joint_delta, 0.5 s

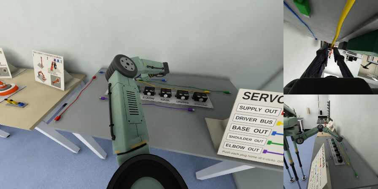R joints -26 113 123 79 -70 -105 33, 845 159 69, 8 90 -44, -95 -6 -30, 15. Torso joints 618. Base. Camera 237 10 501, 71 9 -70, 12 -99 0

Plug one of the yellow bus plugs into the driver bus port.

R484506463483471495467491 B500500500
